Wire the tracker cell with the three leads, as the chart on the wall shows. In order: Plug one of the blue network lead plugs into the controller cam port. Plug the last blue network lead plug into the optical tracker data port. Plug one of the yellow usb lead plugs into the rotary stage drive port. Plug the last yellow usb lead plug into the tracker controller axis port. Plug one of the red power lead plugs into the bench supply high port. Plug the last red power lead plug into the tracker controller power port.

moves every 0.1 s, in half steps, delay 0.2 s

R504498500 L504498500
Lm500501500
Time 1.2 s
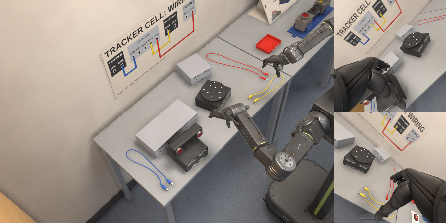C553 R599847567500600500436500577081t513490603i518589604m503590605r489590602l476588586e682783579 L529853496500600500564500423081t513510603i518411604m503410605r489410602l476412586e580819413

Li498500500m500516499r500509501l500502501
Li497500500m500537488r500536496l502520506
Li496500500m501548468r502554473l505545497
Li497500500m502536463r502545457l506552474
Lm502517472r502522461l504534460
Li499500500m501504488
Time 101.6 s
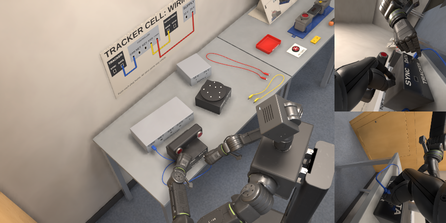C553 R511906471464583543425501434004t514527605i513549607m506538553r492536547l482536543e608880503 L482892466489580559447546429000t511465604i516457606m505463557r492466551l482466547e488850355

R496498506
R496500506
R496500506
R496500506
R496498506
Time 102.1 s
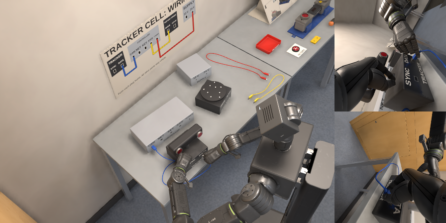C553 R510906472463583542426501433004t514527605i513549607m506538553r492536547l482536543e607879505 L482892466489580559447546429000t511465604i516457606m505463557r492466551l482466547e488850355

R496498506t501523491i504476490 Lt501496499
R496500508
R496500508
hold
hold
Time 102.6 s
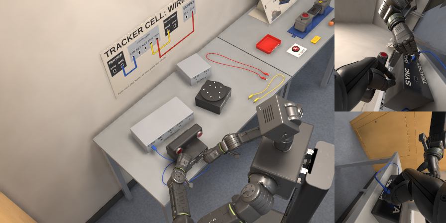C553 R509906473463583542426501433004t515527605i513549607m506538553r492536547l482536543e606879505 L483892466489580559447546429000t511465604i516457606m505463557r492466551l482466547e488850355

L502498500
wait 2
R502500502t500517494i503481493 L500508500
R502500500t500506498i501493498 L500516500500502500500
Rt500499500i500501500 L502520500
R504500498t500499500i500501500 L502518500
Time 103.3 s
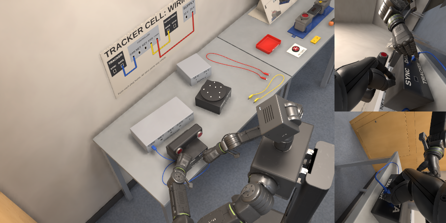C553 R509906473463583542426501433004t514527605i513549607m506538553r492536547l482536543e606879505 L482893466489580559447546429000t511465604i516457606m505463557r492466551l482466547e488850355

R508500496t500498500i500502500 L502516500
R512502491500502500500t500498500i500502500 L502512500
R515504489t500495500i499506499m500500501r500499501l500499501 L502512500t502488494i501514493
R515504489500504500500t499494499i499507498m500500502r500499504l500500502 L502510500t505480489i505524487m500500499r500499499l500500499
R512502491t499497500i500505499m500499506r500499503l500499503 Lt506477486i506527483m500500498r500500498l500500498
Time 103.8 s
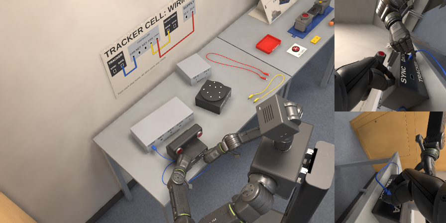C553 R509906473463583542426501433008t514524605i513552607m506538553r492536547l482536543e606879505 L482895466490580560446546429000t510463603i516456606m505463557r492466551l482466547e490852355

Rt499501499i500502499m500499504r500499506l501498505 Li506526484m500500498r500500498
Rt499502500i500499500m500499506 Lt508480489m500500498r500500498l500499498
Rt499502500m500500505l500500502 Lt507484492m500500498r500499498
Rr500500502l500500501 Lm500500498
Rl500500501 Lt508483492m500500498l500499499
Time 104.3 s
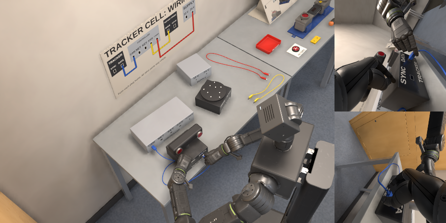C553 R511907472464583543425501434014t513521604i513558605m506536558r492534553l482533548e608880503 L483895467490579560446546430000t508454598i515463603m505463555r492465549l482466545e490853356

Lt508483491i505522486m500500498r499499499
Lt507490495i504515492m500500498r499499498l500499498
Rl500500501 Lt505498500i502507498m500500498
Lt504506503i501499501m500500498r500499498
R500500500 Lm500501499r500500501l500501501
R500500500 Lt502507503i497497501m500502503r500501503l501502503
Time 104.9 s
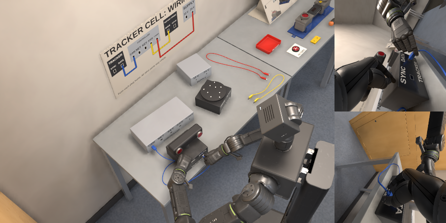C553 R511907471464583543425501434012t513522605i513557606m506536562r492534555l482533550e608880503 L482895466490579560446546430000t508454600i516462604m505461554r491464546l481464542e490852355

Lm500502506r500502506l501502505
Lt503504501m500501506r500502506l501501505
Lm500500505
Li500499500l500500502
Lt503501500i501500500
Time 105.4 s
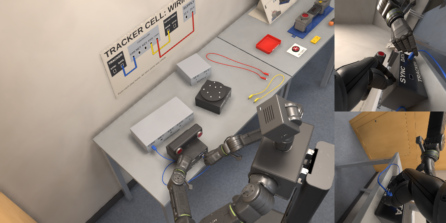C553 R511907471464583543425502434013t513522605i513557606m506536562r492534555l482533550e608880503 L482895466490580560446546430000t508460602i516460605m505464558r491466552l482466547e490852355

Lt503500500i501501500m500500499r500500499l500500499
Rt500506500i500494500 Lm500500498
R500500500 L502514502r500499498
Ri501494500 L502516500
Rt500505500i501493500 Lt502502501i500499500
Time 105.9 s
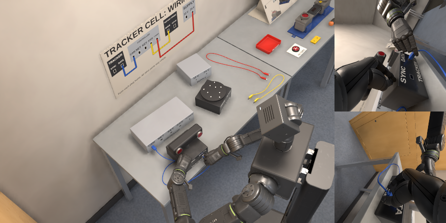C553 R511907471464583543425502434009t513524605i513555606m506536562r492534555l482533550e608880503 L482895466490580560446546430000t508460601i517461605m505463559r491466552l482466547e490852355

Rt500505500i501494500 Lr500500501
R500500502t500505500i501493500
Rt500505500i501494499 Lt502502501m500500501
Rt500505498i501494498 Li501499501l501500501
Rt501512496i502488496m500500498r500500499l501500499
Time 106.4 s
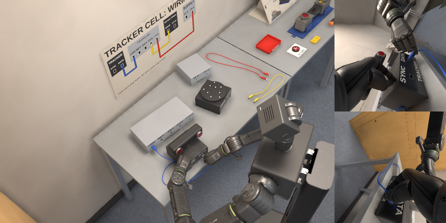C553 R511907471464583543425502434000t513530605i514547606m506537562r492534555l482533550e608880503 L482896466490579560446546430000t508460601i517460604m505463558r491465552l482466547e490853355

Rt501518493i503482493m500500497r500500497l501500498
Rt501519493i503480492 Lt502501500i501501500
Rm500500497l500500498 L504516504m500500499r500500499l500500499
Rt502520492i504481491m500500497r500500498l500500498
Ri504481491r500500498 Lm500500498
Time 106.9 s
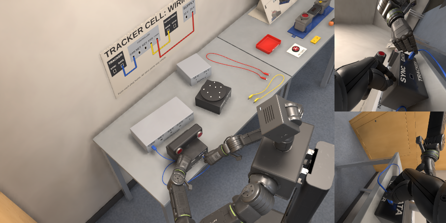C553 R511907471464583543425502434000t513531605i514544606m506537559r492534553l482533548e608880503 L482895466490579560446546430000t508460601i518459605m505463559r491465553l482466548e490853355

Rt502521492m500500497r500500498l501500498 Lm500500499r500500499l500500499
Ri504480491r500500498
Rm500500498r500500498l500500498
R498500504m500500498r500500498
R496500508
R495500510m500501498r500501498l500501498
R493500512
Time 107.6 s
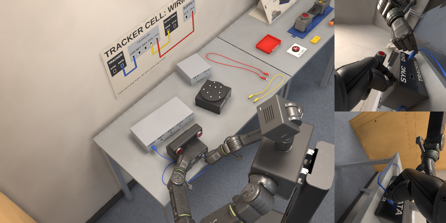C553 R511907471464583543425502434000t513531605i514544606m506537554r492534549l482533545e608880503 L482895466490579560446546430000t508461601i518460605m505463558r492465551l482466546e490853355

R491500514 Li500501500
R491500516 Lt502500501
R491500518r499501500l500501500 L504516502
R489500521
R489500521
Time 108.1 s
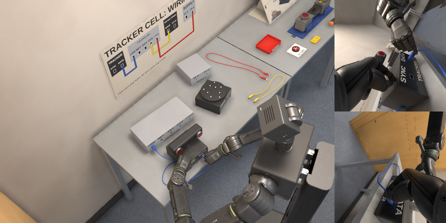C553 R510907472464583543425501434000t513531605i514544606m506538553r492534547l482534543e607880504 L482895466490579560446546430000t508461601i517459605m505463558r492465551l482466546e490853356

R487500521
R491500518
hold
R495500512
R498500508
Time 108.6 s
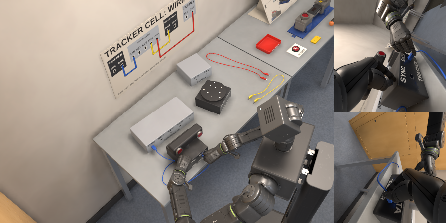C553 R510907473464583542425501434000t515532605i514544606m506538553r491535547l482535543e606879505 L482895465490579560446546430000t508460602i517459605m505463558r492465551l482466546e490853355

R502500502
R506500496
R506500494
R506500496
hold
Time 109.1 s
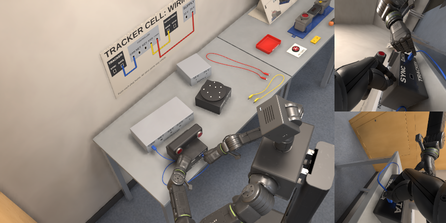C553 R510907473464583543425502434000t514532605i514544606m506538553r491535547l482535543e607880504 L482895466490579560446546430000t508460602i517460605m505463558r492465551l482466546e490853355

hold
R502500500
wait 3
Rr500501499
Rt501515494i503485494m500500502r500500501l500499501
Rt500502498i500501499m500500505r501498502l501499503
Rt500491499i499514500m499499509r500499505l500499504
Rt500488500i499515500r500499504l501498506
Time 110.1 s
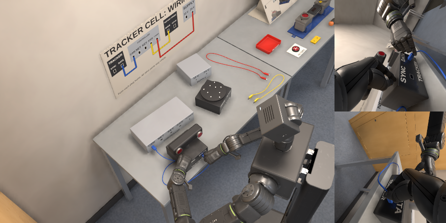C553 R510907472464583543425501434000t513531605i514545606m506537555r491535548l482534544e607880504 L482895466490579560446546430000t508460602i517460605m505463558r492465551l482466546e490853355

Rt500487500i499514499m500499504
R500500502t499493500i499506499m500500502r500500502
Rt500498500i500501500r500500502l500500501
Rt500501500
Rr500500502 L504502502
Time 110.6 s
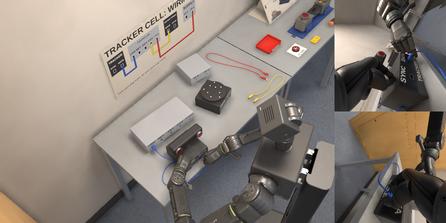C553 R510907472464583543425502434017t513519604i513560605m505536562r492534554l482533550e607880504 L482895466490579560446546430000t508460602i517460605m505463558r492465551l482466546e490853355

R502498502i500499500 L504484502
R508486494 L506454500
R517468483 L506420496498500502500
R527442471502498500500 L513396487498500504500e469426476
R530420466 L519390479498502506500e470418469
R517402485504494498500 L525402477500502502500
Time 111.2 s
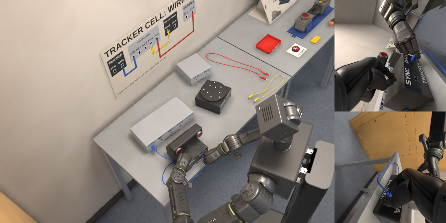C553 R511904471464583543425502434015t513520604i513559606m505537562r492534555l482533550e607880503 L482888466490580559446545429000t508460602i518460605m505463558r492465551l482466546e487846353

R499392512506488498500 L525424479502500498500
R478386537508484498500e410456585 L521452487502500496500
R467386554510480497500e393412634
R461388564510480497500e395384645 L508490498
R457392568510482497500e411368635 L504496500500500498500
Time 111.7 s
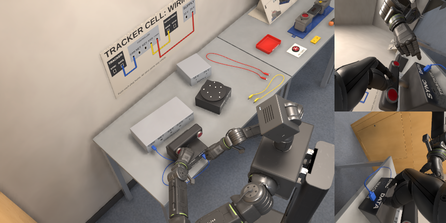C553 R512884471462582543429504430015t513520604i513559606m505537562r492534555l482533550e595875513 L486872462489580559446545429000t508460602i518460605m505463558r492465551l482466546e484836348

R448398571e428366612
R436408571502496500500e439368591
R421418570494510500500e443378569
R413428566488522503500e446390549
R419440558486526503500e456410532 Li499501500
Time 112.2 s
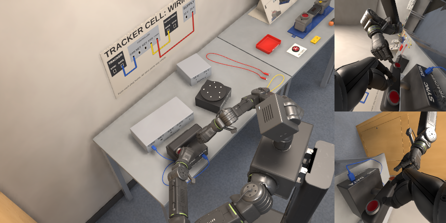C553 R502866483459580544436509424015t513520604i513559606m505537562r492534555l482533550e582855532 L487871462490580559446546429000t508460602i518460605m505463558r492465551l482466546e484836347

R434452545486524503500e465430520
R459468530490516503500e479454511 Lt503500500
R481482515 Lt503502501i500498501l500500501
Lm500500501r500500501
Lm500500502r500500502
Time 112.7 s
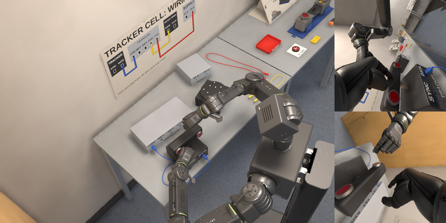C553 R487855495465583543425503433015t513520604i513559606m505537562r492534555l482533550e573836539 L487871462490580559446546429000t508461602i517461604m505463558r492465551l482466546e484836347

Lt502499500i500501500m500500501r500500501
hold
Lm500500499r500500499l501500499
Lt502501500i500499500
Lt502502501i500498501m500500501r500501500l501500500
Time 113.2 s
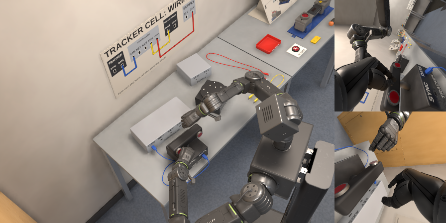C553 R487854495465583543425502434015t513520604i513559606m505537562r492534555l482533550e573836539 L487871462490580559446546429000t508461602i517461604m505463558r492466552l482466546e484836347

R504498500 Lr500500501l500500501
Lt502500500i500498501
Lr500500501
Li501500500
R502500500 Lt502499500m500500499r500500499
Li500501500l500500499
Lm500500498
L502494500t502500500r500500499
L502478500
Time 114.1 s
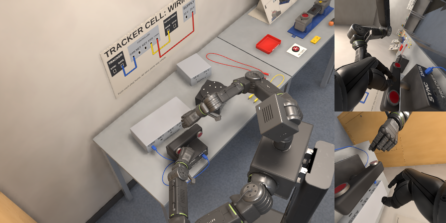C553 R487854495464583543425502434015t513520604i513559606m505537562r492534555l482533550e573836539 L487871462490580559446546429000t508461602i518460605m505463558r492466552l482466547e484836347

L502454500t502501500i500499500
L502428500m500500501r500500501
L504414500l501500501
L502418498t502499500i500499500e488454499
L504434498r500500499l501500500
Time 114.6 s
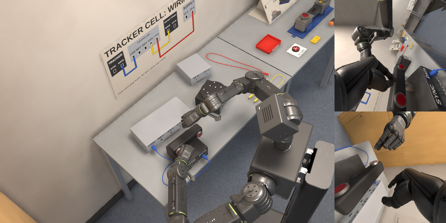C553 R487854495465583543425502434015t513520604i513559606m505537562r492534555l482533550e573836539 L487862462490580559446545429000t508462602i517462604m505463558r492466552l482467547e483831347

L504460500m500500499l500500499
L504480500
hold
hold
hold
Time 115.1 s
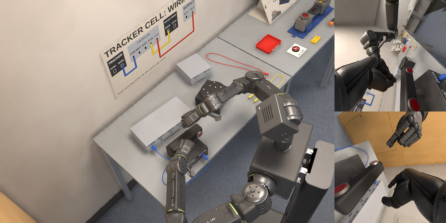C553 R487854495465583543425502434015t513520604i513559606m505537562r492534555l482533550e573836539 L487854462490580559446545429000t508462602i517463604m505463558r492466551l482467546e482826347

Lt502499500
Li501497501
hold
Lm500500501
Lr500500501l500500501
Lt502500500i500498501 B500499497
B500495489
B500490476
Lt502499500i500499500 B500484463
Li500501500m500500499r500500499l500500499 B499479451
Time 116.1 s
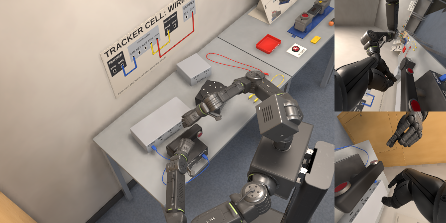C553 R489854498466583544423502436015t513520604i513559606m505537562r492534555l482533550e578836542 L488854464491580560445546431000t508462602i518460605m505463558r492466552l482467547e480826352

B499475441
Lt502500500i500499500 B499472433
Lt502499500 B498470427
B498469424
Lr500499500 B498469424
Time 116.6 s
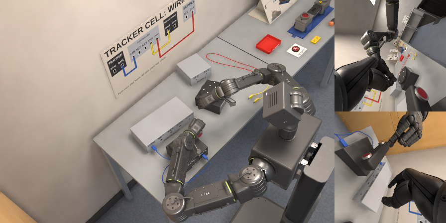C553 R515855529475583550412502453015t513520604i513559606m505537562r492534555l482533550e614836553 L507854496504580560431546444000t508461602i518461604m505463558r492466551l482467546e476826390

Lt502500500i500501500 B498470427
B498471432
B499474440
B499479449
B500484460
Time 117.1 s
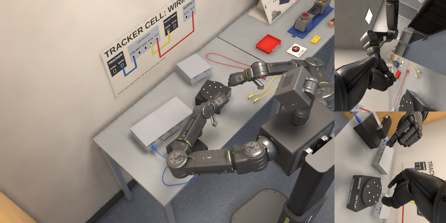C553 R558855558490583555402502479015t513520604i513559606m505537562r492534555l482533550e658836555 L542854529520580556418545464000t508461602i518460605m505463558r492465551l482467546e482826434

B500489473
B500495487
hold
hold
hold
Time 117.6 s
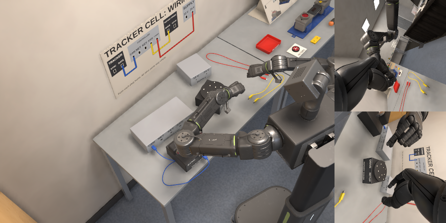C553 R577855567495583555401502489015t513520604i513559606m505537562r492534555l482533550e672836553 L557854539526580554415545473000t508461602i518460605m505463558r492465551l482467546e486826448

hold
hold
R508504496506496500500i500499500 L502502506496494496500
R511510489514492497500 L499506510494488492500t502505501i499496501m500500501r500501501l501500501
R519520481526486497500 L497512520487480487500t502513502i498488502m500500504r500500502l501501502
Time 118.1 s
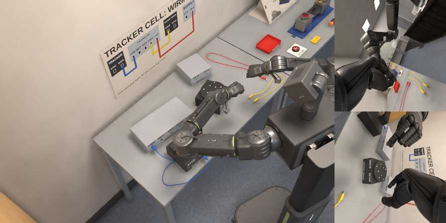C553 R576854566496583555401502489015t513520604i513559606m505537562r492534555l482533550e672836553 L556854539526580554415546473000t508461602i518460605m505463558r492465551l482467546e486826448

R527530475536482496500 L497518528483472481500t502517502i498483502m500500505
R533538472542478494500 L498522534479468477500i498486501r500500502l500501502
R537540472544476494500 L500524534479464475500t501507501i498492500
R539542472544474494500 L502524534479464475500r500500502l500500501
R539544472544474494500 L506524530479462475500t501500500i498500499r500500501
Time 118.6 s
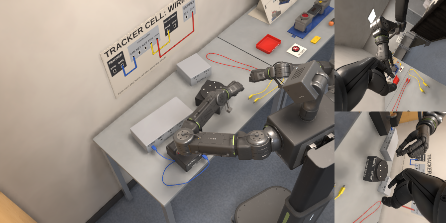C553 R580859563491570571402508479015t513520604i513559606m505537562r492534555l482533550e679839549 L556857544527583550426551455011t510477604i516445607m505463562r492466554l482468549e487824452

R539546472542472492500 L508524530479462475500t501499500l500499501
R539546472542472492500 L509526528479462475500r500501501
R539548474542470492500 L509528528481460475500t501499501i499500500
R539550474542470492500 L511528527481458475500
R539550476542470492500 L513530525481456475500
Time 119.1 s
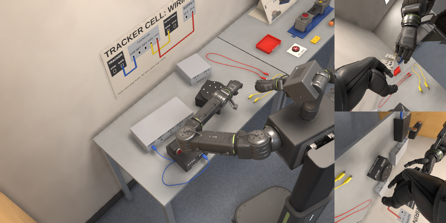C553 R586867559480550584407519467015t513520604i513558606m505537562r492534555l482533550e688841544 L557862550529585544447553434011t511478604i513444606m505463563r492466555l482467550e489830455

R539550476542470490500 L515530525481456475500t501500500
R539552476542470490500 L519532523481456477500
R539552476539470488500 L521532523481458477500
R539554476539470488500 L523534521483456477500
R537554478539468486500 L525536521483456479500
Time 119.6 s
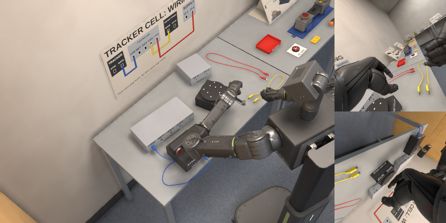C553 R594877555463524590418537456015t513520604i513558606m505537562r492534555l482533550e701840535 L560869556532586540480548414011t513477605i513444606m505463563r492466556l482467550e499851458

R537554478539468486500 L529536519481456479500
R535552478539470484500 L533538518481456479500
R535552478539470484500 L535540518481456481500
R533552478539472482500 L535542518479456481500e578548528
R531552478539472482500 L537544516479458481500e578542530
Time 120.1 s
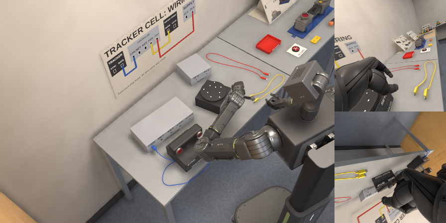C553 R600886551447506585431555453015t513520604i513558606m505537562r492534555l482533550e706840530 L565875560533586539509538408011t513477605i513444606m505463563r492466556l482467550e510862461

R529550481539472482500 L539546518479458483500
R525550481539474480500 L541548518479458483500
R523546481539476480500 L543550520477458483500
R519538483533480482500 L543552520477458483500
R515530485527484487500 L543556522477458485500
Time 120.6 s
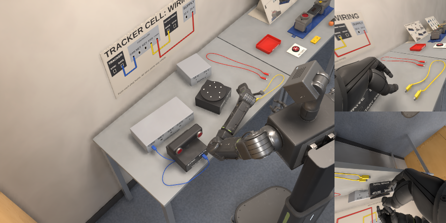C553 R606897547430491571449576460015t513520604i513558606m505537562r492534555l482533550e709840526 L573885564533587536543520412011t513477605i513444606m505463563r492466556l482467550e529872467

R507518490518490491500 L543568520477462487500
L541576520481468489500e576504530
L533578516486478493500e555500521
R500500498 L523570513e529496517
L510548505
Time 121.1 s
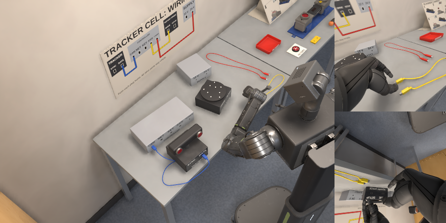C553 R608901544424486563458585468015t513520604i513558606m505537562r492534555l482533550e709841525 L582899569533589531565502424011t513477605i513444606m505463563r492466556l482467550e545874473

hold
hold
L500502498
hold
hold
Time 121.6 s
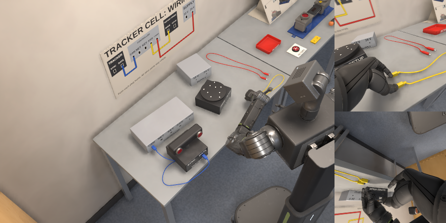C553 R608902544423486563459585468015t513520604i513558606m505537562r492534555l482533550e709841525 L584907571533589530568499427011t513477605i513444606m505463563r492466556l482467550e547874474

hold
hold
R498498496 L498498496
R496498496 L496498496
hold
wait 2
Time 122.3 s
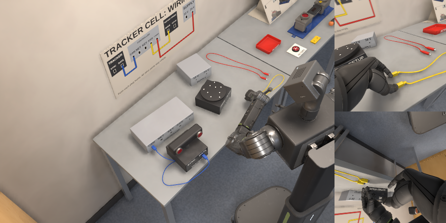C553 R608901544424486563459585468015t513520604i513558606m505537562r492534555l482533550e709842526 L584907571533589530568499427011t513477605i513444606m505463563r492466556l482467550e547874474

hold
L502510498502500500500
L504524498504502502500
L508534498506502502500
L508536498
L506532498e504500502
